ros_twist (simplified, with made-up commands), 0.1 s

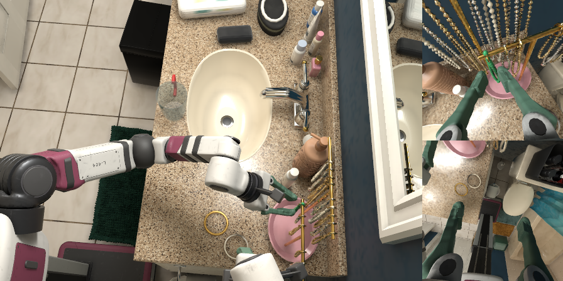R 525 57 297, 0 0 -100, 0 -100 0, 100. L 640 248 167, 81 -11 -57, -13 -99 1, 20. Camera 448 38 1077, -1 37 -93, 100 8 2

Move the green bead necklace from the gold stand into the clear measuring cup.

right_twist: {linear: {x: 0.000, y: 0.000, z: 0.000}, angular: {x: 0.00, y: 0.00, z: 0.00}}
right_gripper: {position: 0.100}
left_twist: {linear: {x: 0.065, y: -0.001, z: -0.007}, angular: {x: 0.00, y: 0.00, z: 0.00}}
left_gripper: {position: 0.020}
